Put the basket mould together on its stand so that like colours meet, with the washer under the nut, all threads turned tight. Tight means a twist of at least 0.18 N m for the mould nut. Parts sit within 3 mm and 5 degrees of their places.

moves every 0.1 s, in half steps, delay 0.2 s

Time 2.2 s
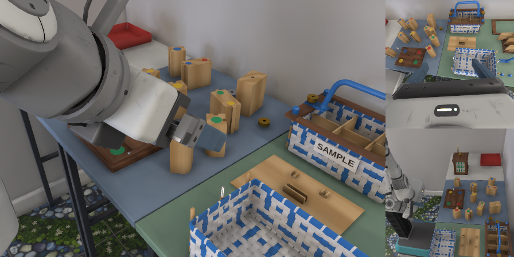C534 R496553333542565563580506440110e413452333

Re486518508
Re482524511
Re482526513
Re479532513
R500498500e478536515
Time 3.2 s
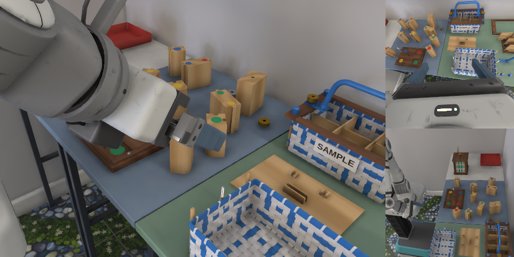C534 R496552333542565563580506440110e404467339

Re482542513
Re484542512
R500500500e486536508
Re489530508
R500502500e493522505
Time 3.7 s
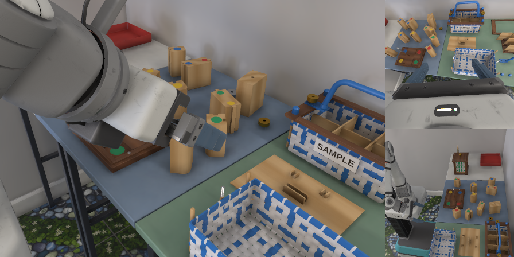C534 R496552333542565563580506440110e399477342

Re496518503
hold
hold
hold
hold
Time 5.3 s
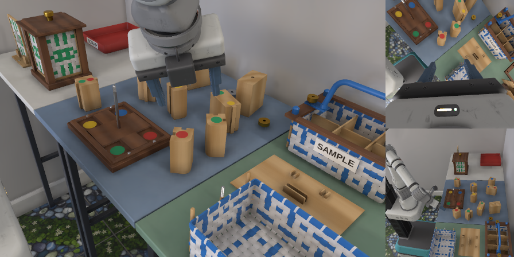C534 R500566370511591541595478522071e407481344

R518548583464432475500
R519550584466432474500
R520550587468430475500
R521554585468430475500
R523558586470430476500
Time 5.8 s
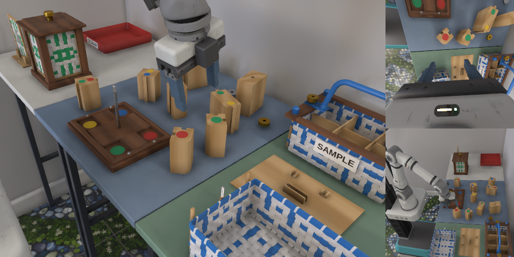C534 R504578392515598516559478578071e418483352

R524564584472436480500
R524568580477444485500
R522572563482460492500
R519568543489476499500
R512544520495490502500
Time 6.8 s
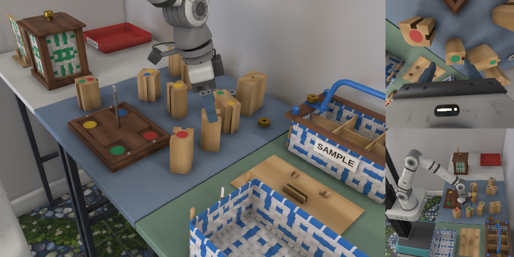C534 R512602417526597501497499600071e436492371

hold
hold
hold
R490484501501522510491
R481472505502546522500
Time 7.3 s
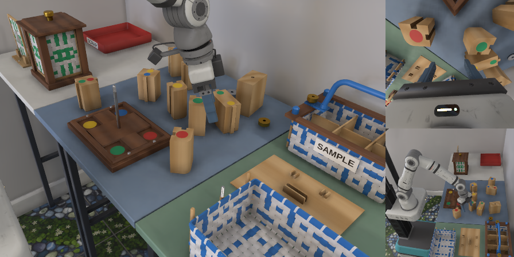C534 R512602417526597501497499600071e436492371

R480474512505562528500
R481486514508566530500
R481494517513568530500
R481496521517570530500
R482500524521570528500
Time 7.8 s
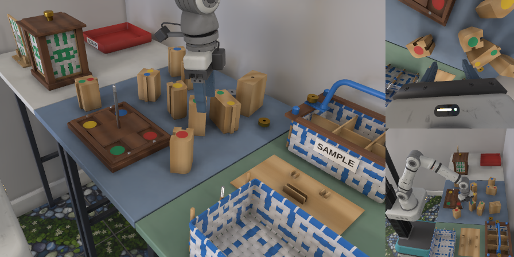C534 R508597419506600499541499591062e439494372

R486500524523570524500
R488502525527570522500
R492504527529570518500
R494506527531568515500
R497508526531568510500
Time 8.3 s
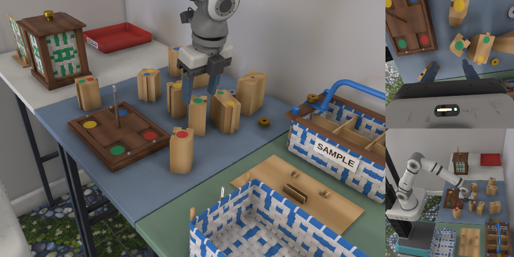C534 R504597425489597521587499549062e442495370

R501514526531566506500
R503518527529558502500
R502514517518536501500
hold
R499500502
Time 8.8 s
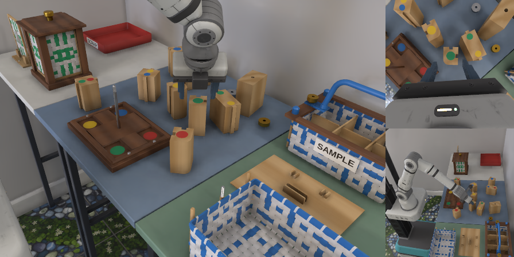C534 R504601432502587549600500495062e439493367

hold
hold
hold
R502530517
R505558532500500500473
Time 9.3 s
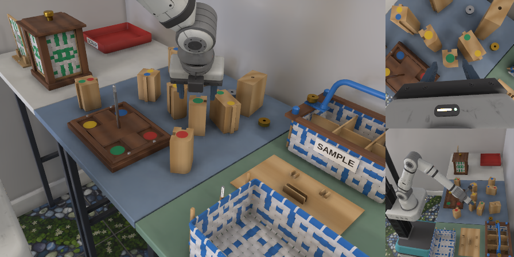C534 R504601432503587550600501493062e439493367

R505564537
R504544525
R499522513
hold
hold
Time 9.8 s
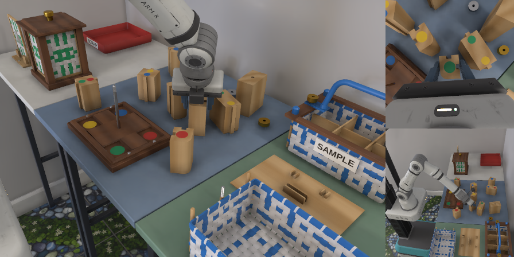C534 R505613439503587550600500493044e446498373

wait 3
R490466494500496500500
R476434486500490500500
R449422469501474498500
R421440453500460500500
R405460444500450500500
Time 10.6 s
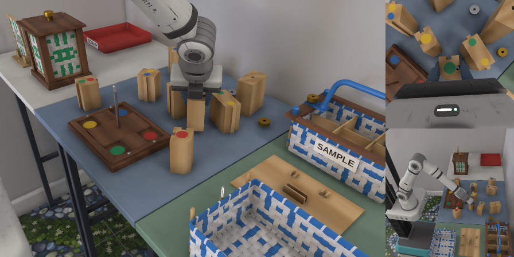C534 R501604438501587550600500498044e439493369

R396474440499448502500
R393488438499446502500
R393496438499446502500
R396506437500448500500
R401514440500454500500
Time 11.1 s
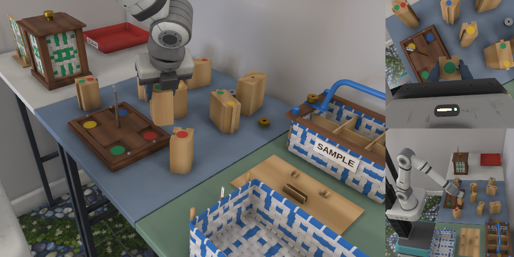C534 R477597423480587546591500541044e426486359

R420524451499468502500
R442530465499482502500
R470524481499492502500
hold
hold
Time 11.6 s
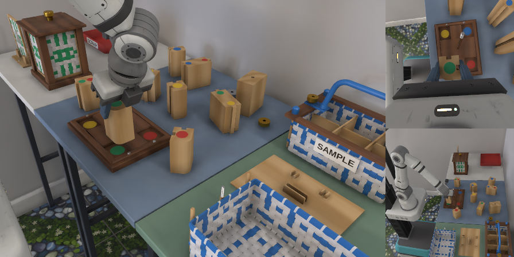C534 R457602411467586538576500565044e420484356

hold
R500516500
R500530500
R502532501
R501524498
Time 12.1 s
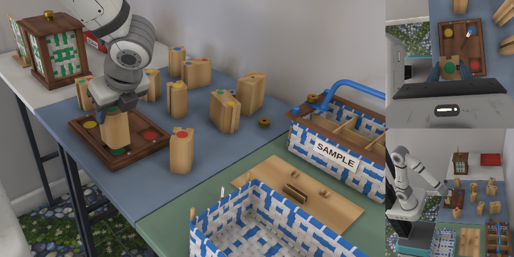C534 R456605410467587538576500565044e423485357

R499514497
hold
hold
R500500500500500500510
hold
hold
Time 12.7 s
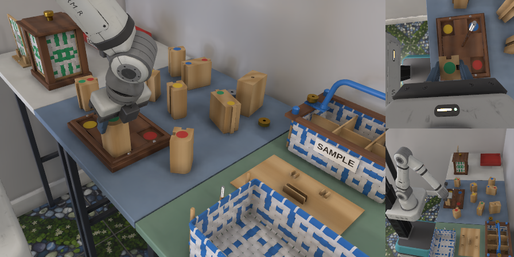C534 R456609410467586538576500565044e425486359

hold
hold
hold
R507482492
R520448477
R535426467493492492500
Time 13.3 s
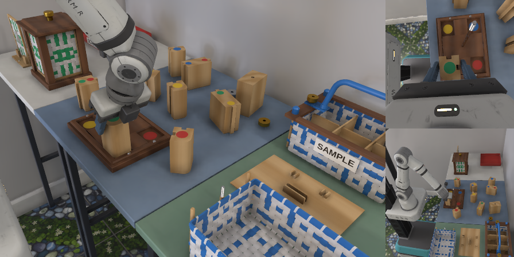C534 R456609410467586538576500565054e425485358

R546428466480480482500
R557448477469468469517
R564468483463460459500
R567484487464454450500
R569496491466452446500
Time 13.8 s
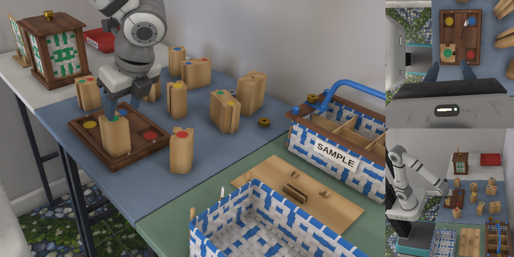C534 R467594403477595520564500577054e416483354

R570510493470452442500
R569522495474454440500
R562532496481458444500
R552542497487464454500
R535540499494476469500
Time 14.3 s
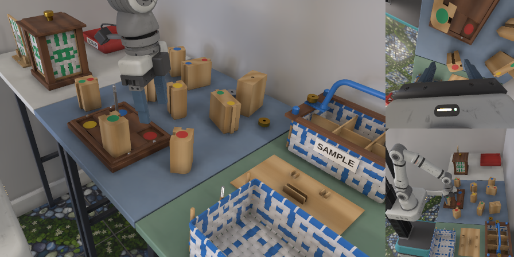C534 R485595401523597493528500596071e414483357

R515524502499488486500
hold
hold
hold
R514532496
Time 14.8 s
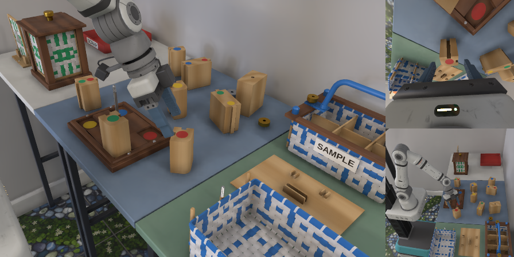C534 R491601401542591494514500599071e417484360

R526560494500500500473
R529566493
R520546497
R508524498
hold
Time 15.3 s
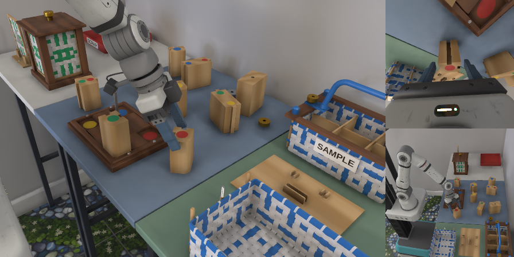C534 R496611400541591494514500599062e426487366

hold
hold
hold
R492474509500492500500
R480448523500478500500
R465440542500456500500
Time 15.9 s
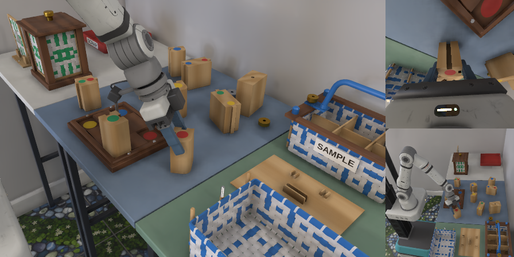C534 R496612401541591495512500599053e425487366

R454454554500438500500
R450468561500432500500
R449476558500434500500
R453484556500438500500
R457494552500444500500
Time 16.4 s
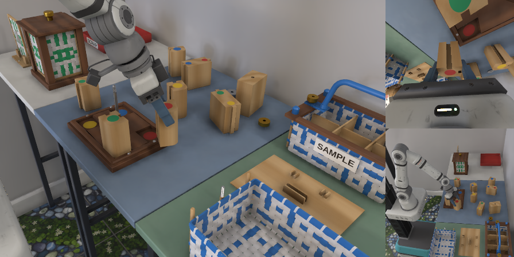C534 R485601414539591515464500593053e414483358

R461508545502456501500
R467520534502470501500
R479518521500484500500
hold
hold
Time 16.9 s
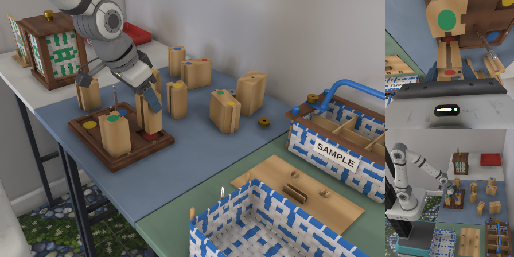C534 R476603424532591528435500576053e413483360

hold
R500516500
R501530498
R500534500
R500524500
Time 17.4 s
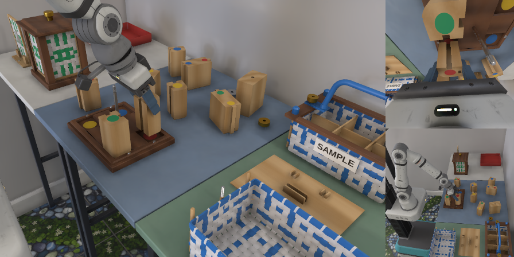C534 R476606424532591528434500575053e415484362

R500512500
R501504498499500502500
hold
hold
hold
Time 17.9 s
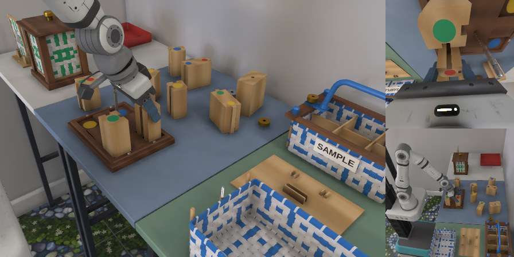C534 R476609424531591528434500575053e417485364

R500500500500500500510
hold
hold
hold
R500494500
R501462498
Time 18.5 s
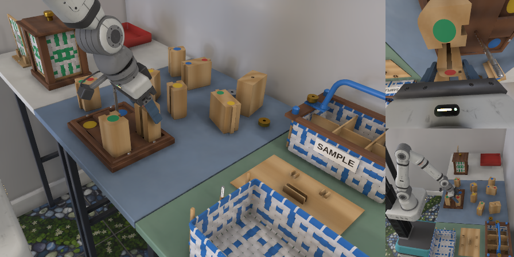C534 R476609424531591528434500575063e417485364

R502426501
R502408513494490506500
R504416530486476513500
R508446548477460521500
R509474558468448524500
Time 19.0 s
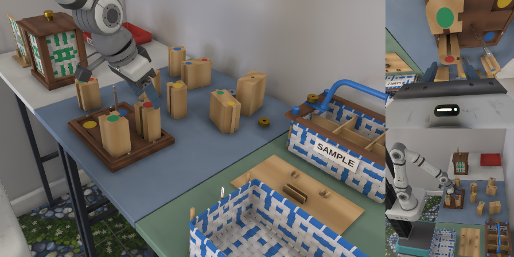C534 R476595425528592526431500572063e411482357

R510496563461440524500
R513504562458438522500
R515510559456440517500
R517514555456440512500
R520516555455440507500
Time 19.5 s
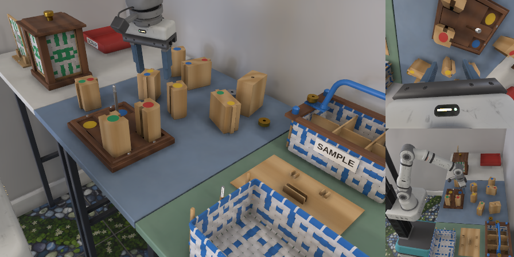C534 R479590440501600502405500532063e426491378

R523518554455440502500
R524522555455440495500
R527526554457444492500
R528534548466456490500
R527540538479470493500
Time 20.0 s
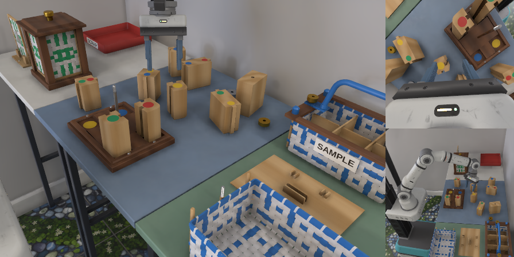C534 R484595454508593464402500479063e435510404

R518528521489484496500
R507510508497494498500
R500500500
hold
hold
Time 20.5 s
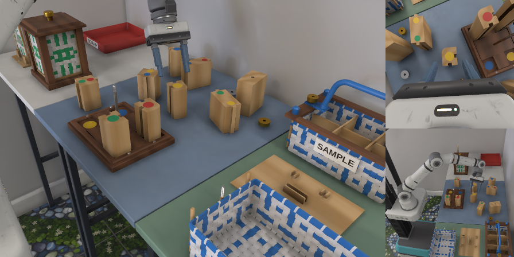C534 R489601461519586454408499461063e436518412

hold
R504520489
R510542478
R512550475
R510542478500500500472
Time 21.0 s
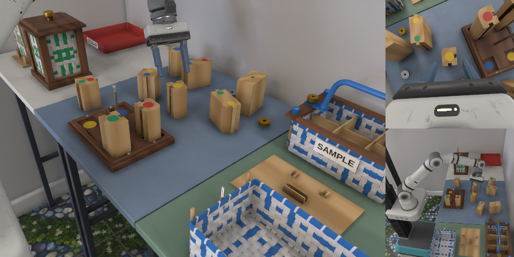C534 R489604460519587454408500461063e437518411

R507532483
R507524488
R504512493
R500504496
hold
